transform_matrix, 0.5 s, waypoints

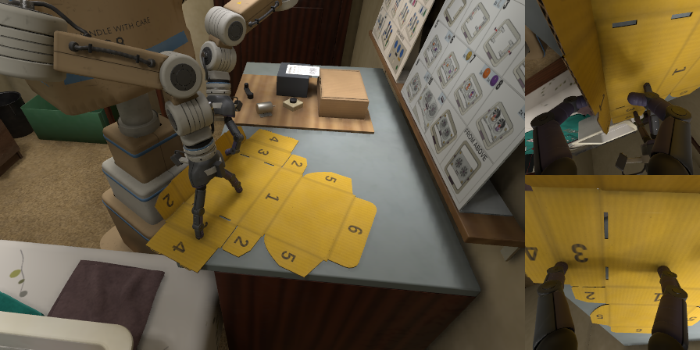R 484 -118 15, 18 2 -98, -16 99 -1, 126, tips 0 -76 145, 0 77 145. L 374 -5 45, 29 -39 -87, 95 17 25, 45, tips 0 29 130, 0 -33 132. Base. Camera 844 -422 535, -46 58 -67, 78 62 1
right matrix: -0.969 -0.161 0.185 0.484 -0.160 0.987 0.024 -0.118 -0.186 -0.006 -0.982 0.015; gripper: 0.126; thumb: 0.000 -0.076 0.145; index: 0.000 0.077 0.145
left matrix: -0.047 0.955 0.294 0.374 0.906 0.165 -0.391 -0.005 -0.422 0.248 -0.872 0.045; gripper: 0.045; thumb: 0.000 0.029 0.130; index: 0.000 -0.033 0.132
base: 0.000 0.000 0.000

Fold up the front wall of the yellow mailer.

right matrix: -0.968 -0.179 0.179 0.479 -0.183 0.983 -0.010 -0.119 -0.174 -0.042 -0.984 0.003; gripper: 0.121; thumb: 0.000 -0.068 0.149; index: 0.000 0.058 0.152
left matrix: -0.097 0.975 0.199 0.424 0.895 0.173 -0.411 0.004 -0.435 0.138 -0.890 0.042; gripper: 0.026; index: 0.000 -0.021 0.127
